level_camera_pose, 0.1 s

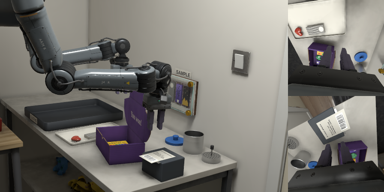R 63 472 1419, -3 100 6, -93 0 -38, 28. L -84 438 1807, 3 100 -7, 93 0 36, 28. Base. Camera 654, 1 25 97, 100 -5 0
R516618605497600506407500462028 L479610702503600493593500536028 B500500500

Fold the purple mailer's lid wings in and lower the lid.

L480616701503600493594500535028
